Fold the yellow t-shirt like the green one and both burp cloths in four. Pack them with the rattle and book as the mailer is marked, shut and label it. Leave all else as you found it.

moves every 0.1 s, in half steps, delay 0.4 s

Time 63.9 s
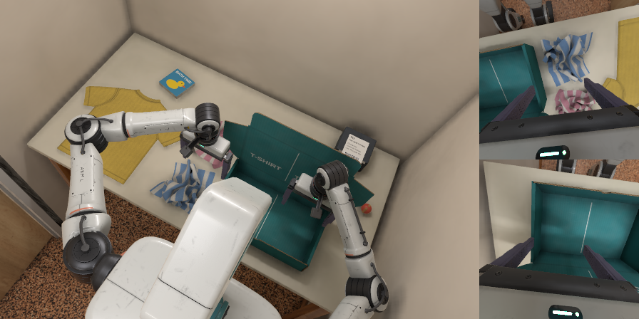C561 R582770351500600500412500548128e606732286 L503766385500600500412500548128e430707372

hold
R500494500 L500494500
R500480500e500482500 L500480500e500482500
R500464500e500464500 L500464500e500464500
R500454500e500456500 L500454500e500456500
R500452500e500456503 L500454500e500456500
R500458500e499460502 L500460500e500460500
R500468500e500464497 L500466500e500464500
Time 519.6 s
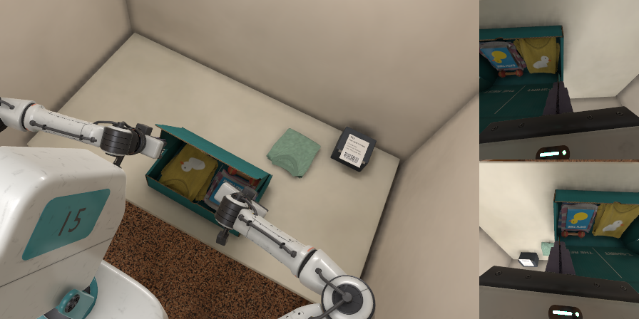C561 R537750353528582550417494555002e568667270 L470748393527582550409506540002e378690372

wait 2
R501508496502498497500 L498508496508500496500
R499516492506496492500 L496514495516500492500
R500520490510494490500 L495518494526502489500
R500522490511494488500e501512506 L492520494531504485500
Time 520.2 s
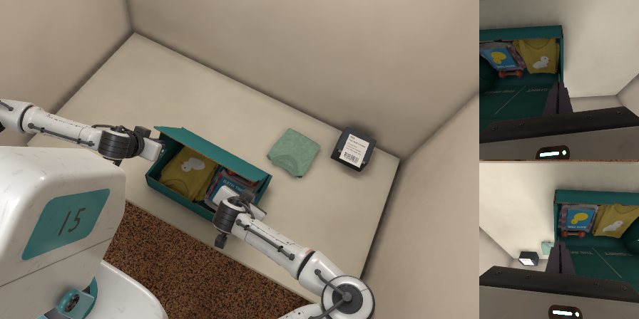C561 R537750353528582551417494555002e568667271 L470749393528582551409506541002e377690372

R500524490511494488500e502516507 L493520492531504485500
R500520490511494488500 L495518494529502487500
R500516493507496490500 L496514495523502489500
R501512496504498495500e504524501 L498510496516502492500
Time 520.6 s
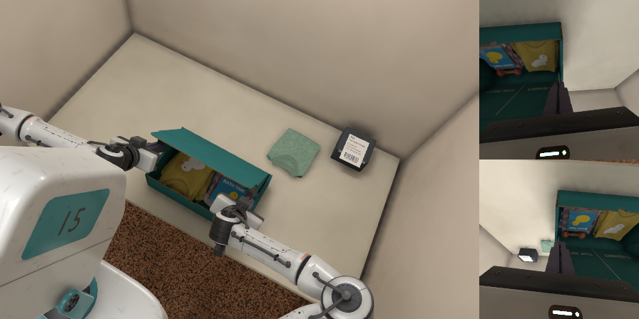C561 R537754351531576557415496552002e569670271 L469752391533571562410505543003e375694372

R500506497501500498500
L501502498
hold
hold
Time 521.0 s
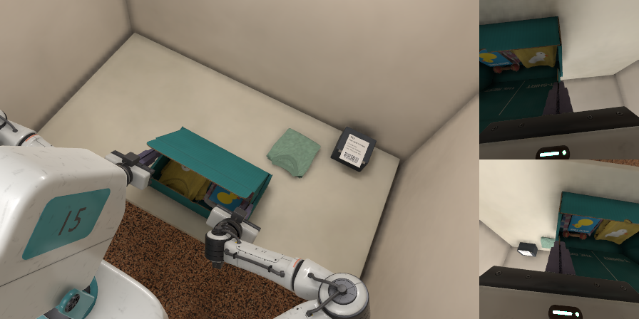C561 R537758349535569564412500548002e570675272 L467755390540553575411504545003e373703370

R500500500500500500513
hold
hold
hold
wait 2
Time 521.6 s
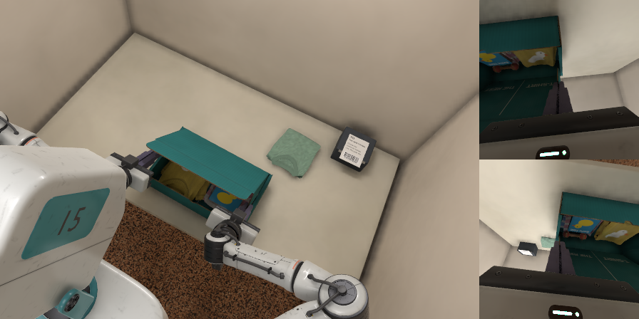C561 R537759349535569564412500548002e570676272 L467756390540552575411504545002e373704370

R497492490499500502500
R491482481496500502500 L500502500501500498500
R490474473495500504500
R497468468492498504500 L500502500502502497500
R519466464485492507500 L500502500506500495500
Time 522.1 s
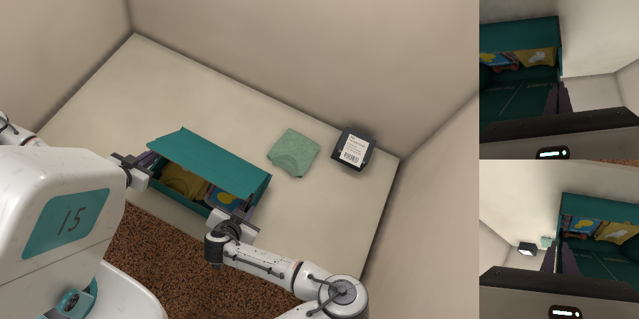C561 R537758349535569563412500548015e570676272 L467756390540552575411504545002e373704370

R537468460478484509500e527486389 L501504498512500494500e503512500
R540468462476480509500e521494391 L500506497513500492500
R533468472475478507504 L500506497513500492500
R517468487477476501500 L498506499513502492500
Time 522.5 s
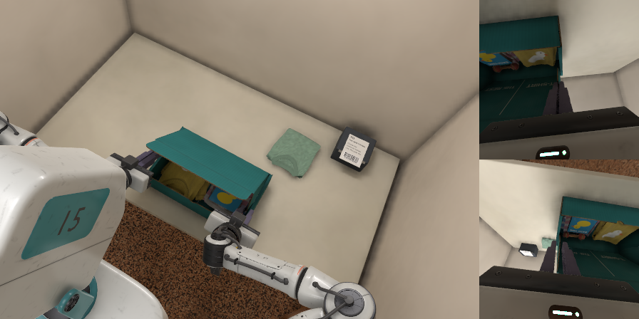C561 R535753343533572561412500547015e571672267 L467756390541551575411504546003e373704370

R504468495479474495500 L498506499510502493500
R499468502480474493500 L500504500510500493500
R500468503480472493507 L501504498510500493500
R501468506480472493500 L500504500509500494500
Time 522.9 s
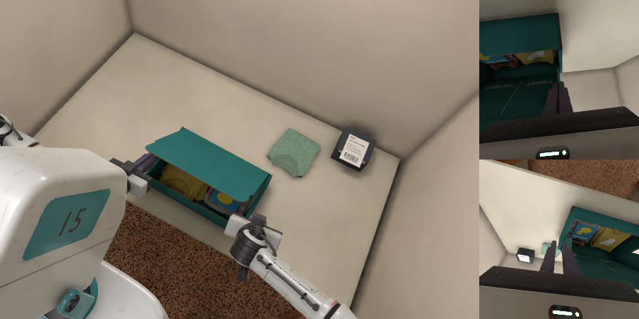C561 R544745335519585550405502532015e575667244 L467757389543541580411504546003e374709369

R502470507479474492500 L500504500509500494500
R503472510479474492500 L500504500510500493500
R501474508480472493506 L500504497510502493500
R501476508483472493500e484476528 L500504500510502493500
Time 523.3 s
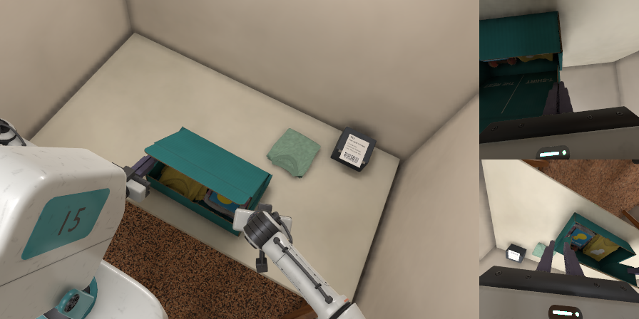C561 R544737335513591540401510511023e573662246 L467758389545532583411504546003e374713368

R501480508483472493510 L501504498510500493500e510510500
R499484512483472493500 L501504498509500494500
R495486514486470495515 L501502498508502496500
R485488521490468497500 L500502497506502495500
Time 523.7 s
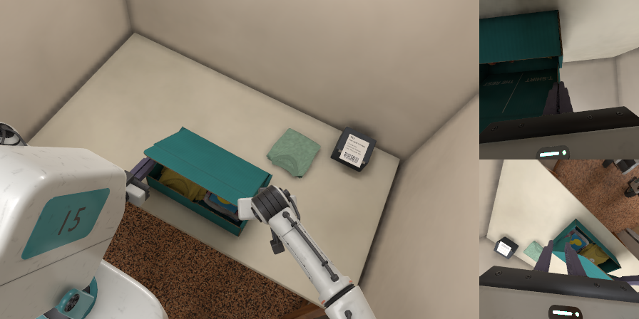C561 R544731337511595528402515488029e570657253 L467759389547524585412505547003e375716367

R474488528491468498514 L500504497506500495500
R463490533491468498500 L498504499506500495500
R456490540492468497515 L500504500506502495500
R452492542492468497500e466490560 L500504500506502495500
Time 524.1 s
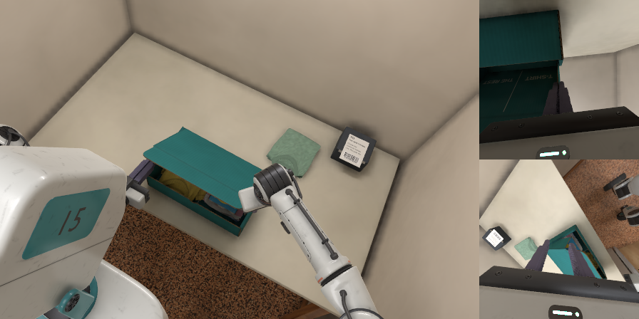C561 R544728340511597520407517467054e568655258 L467759389547517587412504547003e377717367

R448494544491468498514e461490560 L500502500505500496500
R446498542491468498500 L500502500505500496500
R445500541494470498512 L500500500506500495500
R442506542496474499500 L500500500
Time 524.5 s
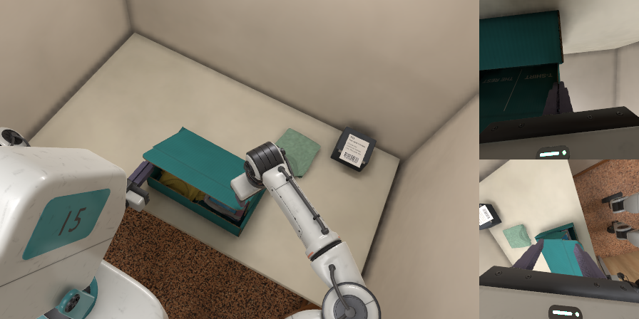C561 R536725347508599515419515444083e564654269 L466760388548511587412505547003e377720366

R439512542497480500512 L500500500502502497500
R434520546497482500500e448510556
R433522547498482499506e444512556 L500502500501500498500
R444522538498484499500e452514544 L500502500501500498500
